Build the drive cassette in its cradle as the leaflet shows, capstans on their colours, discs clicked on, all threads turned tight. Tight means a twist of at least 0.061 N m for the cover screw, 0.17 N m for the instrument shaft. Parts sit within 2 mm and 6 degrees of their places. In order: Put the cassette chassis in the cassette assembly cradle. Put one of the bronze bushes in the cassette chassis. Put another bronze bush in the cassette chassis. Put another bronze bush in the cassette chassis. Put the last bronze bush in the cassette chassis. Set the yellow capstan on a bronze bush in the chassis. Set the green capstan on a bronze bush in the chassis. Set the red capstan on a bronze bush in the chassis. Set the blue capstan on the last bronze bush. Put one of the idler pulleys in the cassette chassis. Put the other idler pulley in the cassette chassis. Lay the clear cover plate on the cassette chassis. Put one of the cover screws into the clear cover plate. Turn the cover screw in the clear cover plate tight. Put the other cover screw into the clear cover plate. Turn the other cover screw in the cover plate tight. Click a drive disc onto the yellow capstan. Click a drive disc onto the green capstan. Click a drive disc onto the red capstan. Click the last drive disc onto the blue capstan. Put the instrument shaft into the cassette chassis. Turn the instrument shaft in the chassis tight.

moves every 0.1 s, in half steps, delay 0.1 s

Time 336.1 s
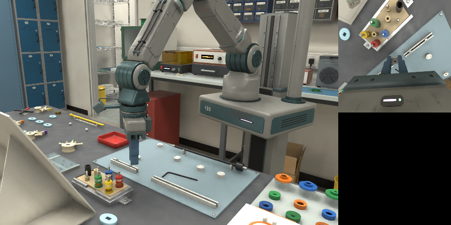C515 R477582418500600500472500596018e517462468

R433480478500466500500
R433480478500466500500
R431482479500466500500
R433482478500466500500
R442494482498466501500
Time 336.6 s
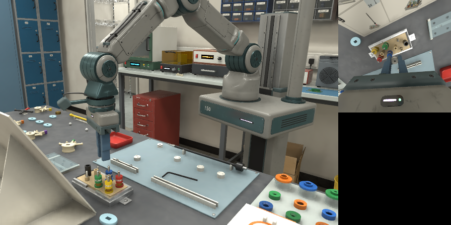C515 R458577412501600500443500582018e508473469

R460518486498468501500
R475534493501474502500
R491538496501480502500
R499528498500488500500
R500512500
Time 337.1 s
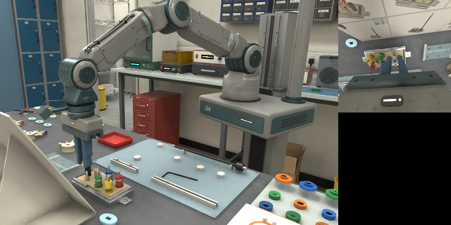C515 R449582409500600500423500563018e502485467

hold
R500500500
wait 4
R500500500
R500502500
R500506500
R500510500
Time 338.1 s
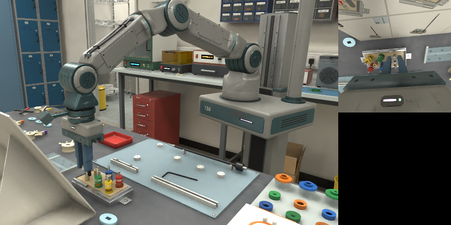C515 R449584409500600500422500562018e501486467

R500510500
R501510502
R501510502
R500510500
R500510500
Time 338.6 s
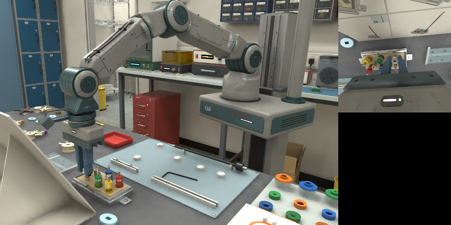C515 R449586409500600500422500562018e501487467

R500510500
R500510500
R500510500
R500506500
R500502500
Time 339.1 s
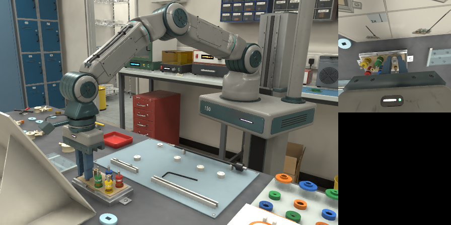C515 R449589409500600500422500562018e501489466

hold
hold
R500502500498500501514
hold
R500502500500500500500
hold
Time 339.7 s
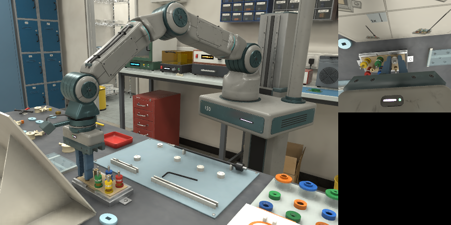C515 R449589409500600500422500562018e501489467

hold
hold
R500486500
R500466500
R509452516
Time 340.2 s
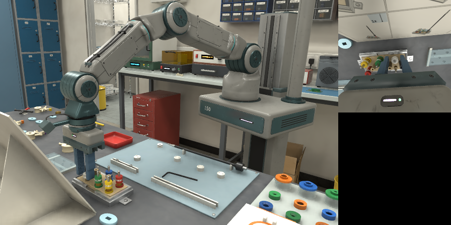C515 R449588409500600500422500562032e501488467

R527452544
R545464567
R556488583
R558508591
R559512593
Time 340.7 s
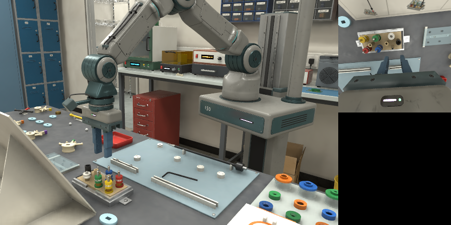C515 R459580424499600500422500562032e505469476

R561512592
R561512592e517454546
R561512592
R561510592
R561510592
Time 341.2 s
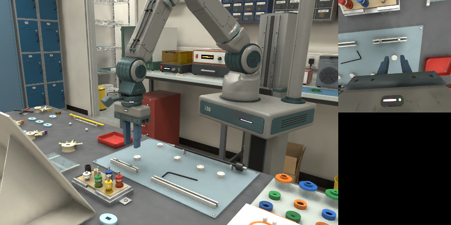C515 R476583450499600500422500562032e511455488

R561512592
R558512591
R556512588
R548514572
R533518550
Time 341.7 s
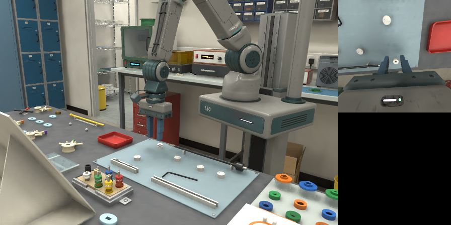C515 R492586474500600499422500562032e516446497

R516516525
R505508509
hold
hold
hold
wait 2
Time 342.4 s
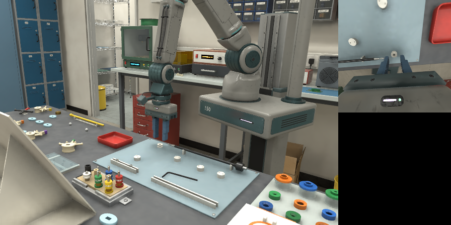C515 R495589479500600500422500562032e516446497

hold
R503514501
R503528501
R500532500
R500528500
R500516500
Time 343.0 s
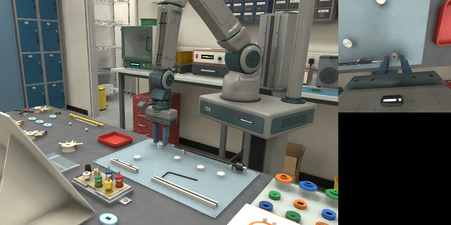C515 R495594479500600500422500562032e513450494

R500506500
hold
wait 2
R500500500500500500468
hold
hold
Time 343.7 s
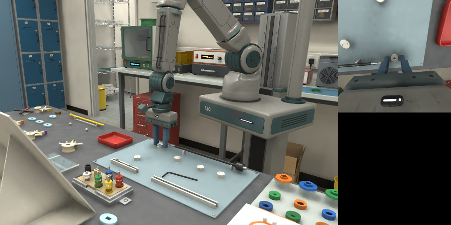C515 R496596479500600500422500562020e512451493

hold
R500490500
R500472500
R492456491
R480448468
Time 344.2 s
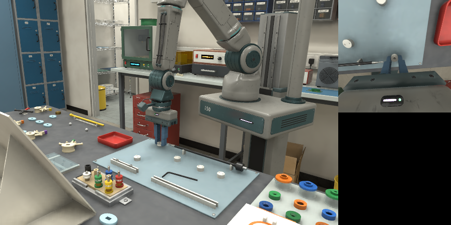C515 R495593479500600500422500562019e513449494

R464456444
R452476428
R447490418
R446494416
R447494415
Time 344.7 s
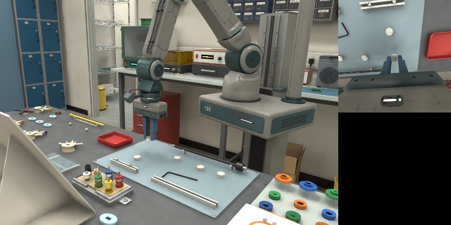C515 R485584463500600500422500562019e515448494

R447494418
R447494418
R446492416
R446492416
R447494418
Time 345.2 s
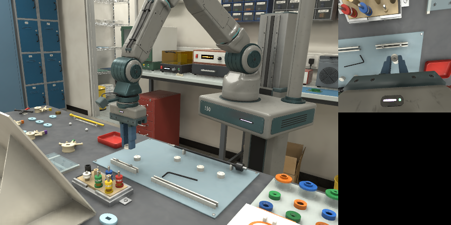C515 R470582440500600500422500562019e510458484

R448496419
R451498422
R461504439
R475514464
R488516484
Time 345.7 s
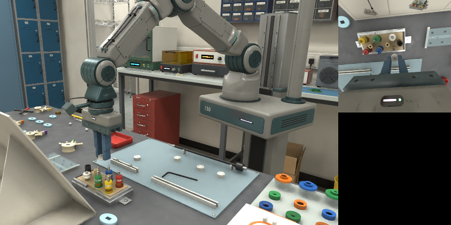C515 R457582420500600500422500562019e505472474

hold
hold
hold
hold
hold
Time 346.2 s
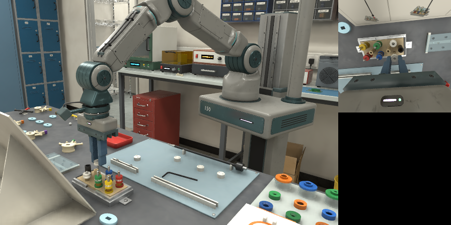C515 R455584418500600500422500562019e504475472

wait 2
R500502500
R500504500
R500506500
R500508500
R500510500
R500510500
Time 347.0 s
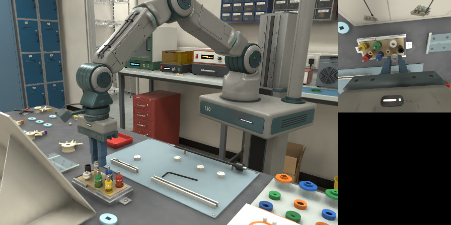C515 R455585418500600500422500562019e503476472

R500508500
R500508500
R500510500
R498510501e493508504
R498510501
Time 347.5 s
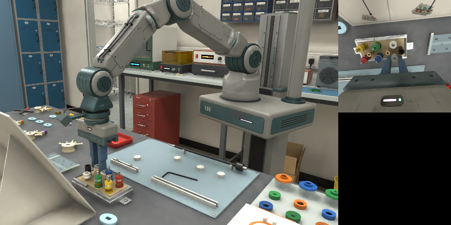C515 R455587417500600500422500562019e503477471

R501508502
R500506500
R500504500
hold
hold
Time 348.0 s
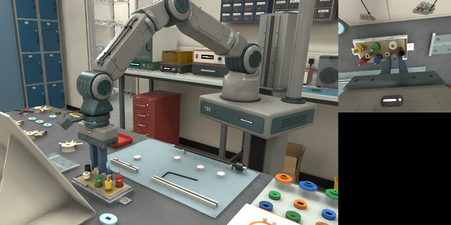C515 R455589417500600500422500562019e502479472

R501502502500500500517
hold
hold
hold
R500488500
R500468500
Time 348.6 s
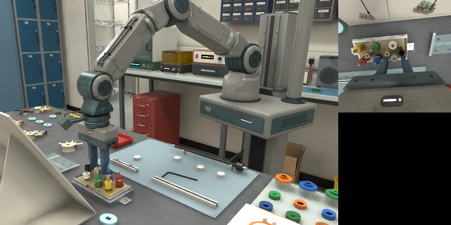C515 R455590418500600500422500562036e502479472

R491458505500508500500
R477462513500520500500
R467476519500530500500
R464492522500536500500
R463504523500536500500
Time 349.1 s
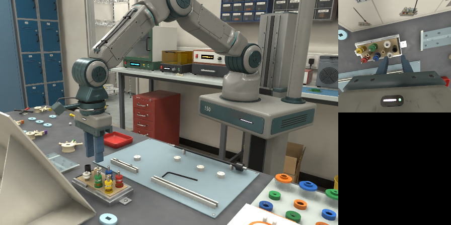C515 R451581420500600500431500572036e503475474

R461506524500536500500
R463506523500538500500
R464506522500536500500
R463506521500536500500
R463504523500536500500
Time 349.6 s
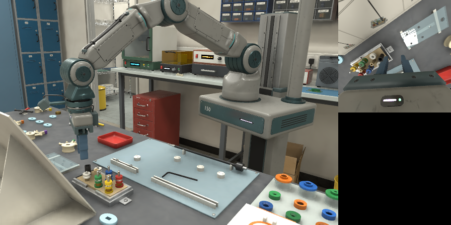C515 R441582426500600500460500592036e500479475

R463506523500536500500
R463506523500536500500
R463506523500536500500
R463504523498536501500
R463506523498536501500
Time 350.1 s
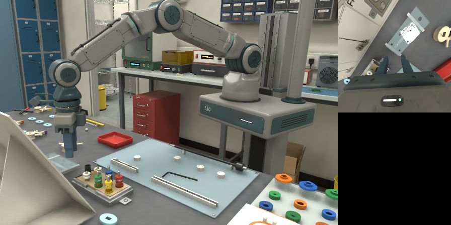C515 R431584433500600500494500600036e496485476

R463506523500536500500
R462506522500536500500
R464506522500536500500
R466506521500536500500
R472506516500536500500
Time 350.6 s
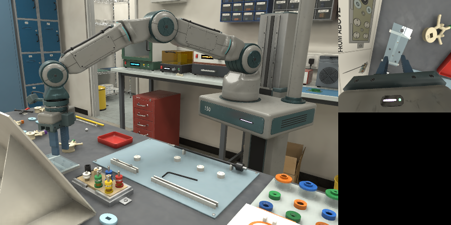C515 R420586439500600500528500596036e492493478

R481508511500536500500
R491508505501534502500
R498508501501528502500
R502506499500522500500
R500504500500514500500
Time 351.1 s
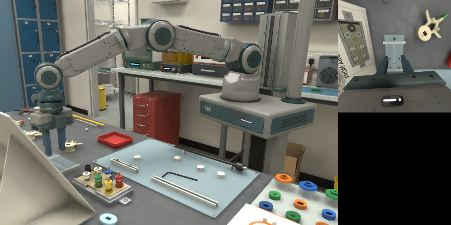C515 R416588442500600500557500582036e491499477

hold
hold
hold
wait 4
R502508499500500500540
R504518495500500500540
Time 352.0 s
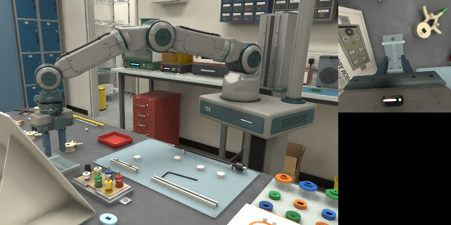C515 R416588442500600500562500578036e491499477

R504524495500500500540
R502524496498500501514
R500524500
R501522502
R500514500
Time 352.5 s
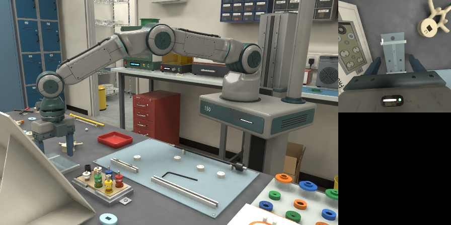C515 R417594441500600500562500578080e490502477

hold
hold
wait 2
R500500500500500500460
R500500500500500500460
R500500500502500499460
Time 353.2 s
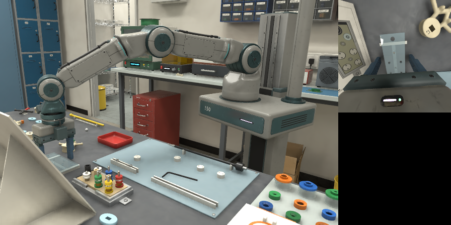C515 R417596441500600500562501578080e490503477

R500498500500500500460
R500498500500500500490
R498500501500500500490
R500490500500498500490
R502470499
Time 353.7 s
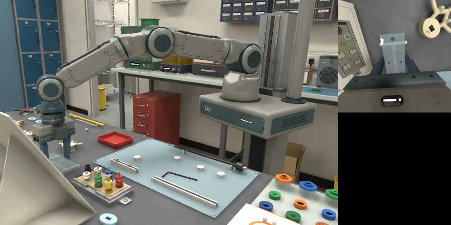C515 R417596441500600500562500578057e490504476

R516456488500500500500
R542454469
R562458451
R575468442
R578476440
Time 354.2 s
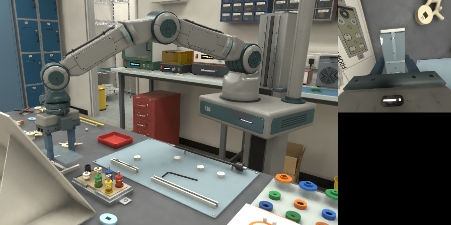C515 R425586435500600500562500579057e495491473

R579476437
R579476437
R580476439
R577480441
R573484443e537476479
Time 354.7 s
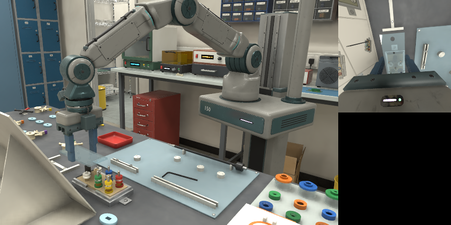C515 R446579418500600500562500579057e508478464

R560498455
R534512474
R513518490
R503512498
R500502500
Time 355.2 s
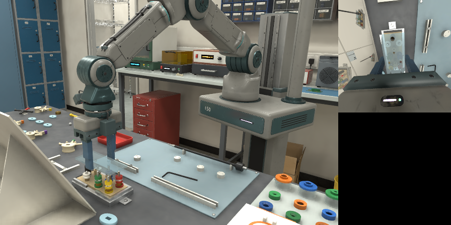C515 R459580408500600500562500579057e514476459

hold
hold
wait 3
R500500500
R500502500
R498506501
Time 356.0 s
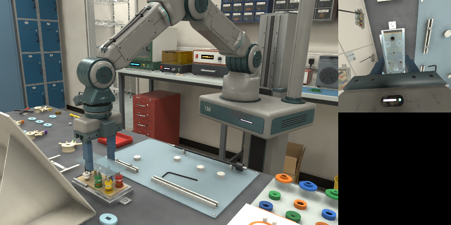C515 R459580408500600500562500579057e514476459

R498508501
R500510500
R500510500
R500508500
R500508500
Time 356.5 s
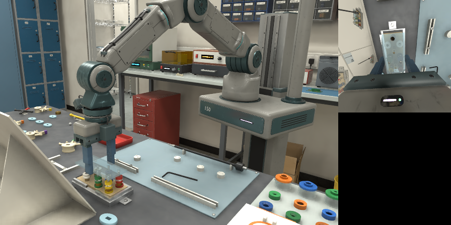C515 R459583408500600500562500579057e514477459

R500510500
R500510500
R500508500
R500508500
R500506500
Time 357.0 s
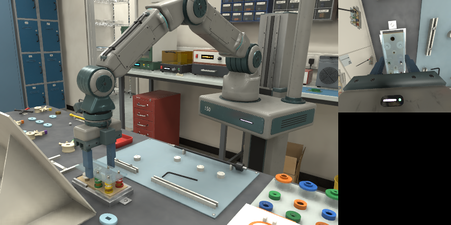C515 R459585408500600500562500579057e513479458

hold
R501502502
hold
hold
R500502500500500500513
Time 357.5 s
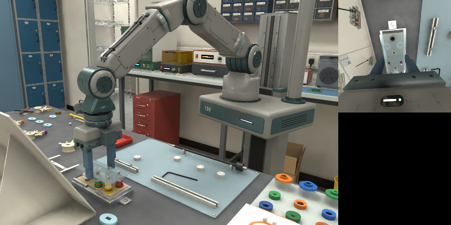C515 R459586408500600500562500579057e513479458

hold
hold
hold
R500496500
R501480502500498500500
R503464505500492500500
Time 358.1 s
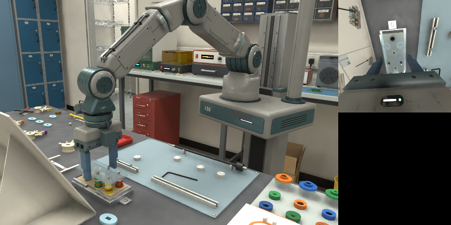C515 R459586408500600500562500579070e513479458

R507466512500482500500
R513480518500472500500
R515492522500466500500
R516498523500464500500
R516500523502464499500
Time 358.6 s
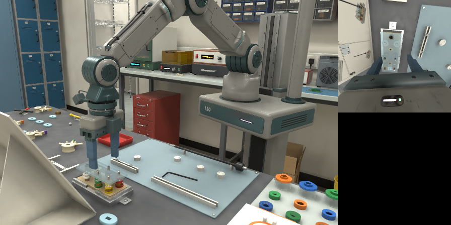C515 R461579411499600500545501589070e514472462

R514500524502464499500
R516500523500464500500
R516500523500464500500
R515500522500464500500
R515500522500464500500
